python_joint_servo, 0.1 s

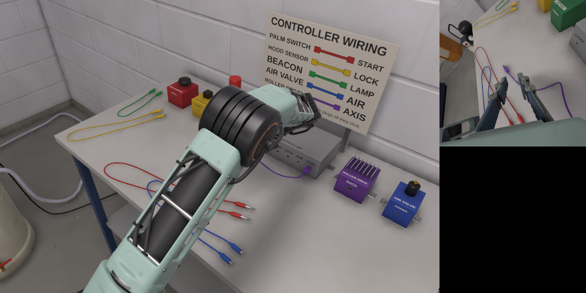R joints 6 46 14 77 34 70 -90, 576 209 120, -17 65 -74, 95 -8 -29, 29. Torso joints 330. Base. Camera 16 -240 755, 58 50 -65, 66 -75 0
arm.servo_j([0.107, 0.804, 0.245, 1.340, 0.590, 1.226, -1.573])
arm.gripper.move(0.029)
torso.move(0.330)
base.move(0.000, 0.000, 0.000)

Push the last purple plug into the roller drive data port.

arm.servo_j([0.073, 0.776, 0.284, 1.433, 0.596, 1.132, -1.777])
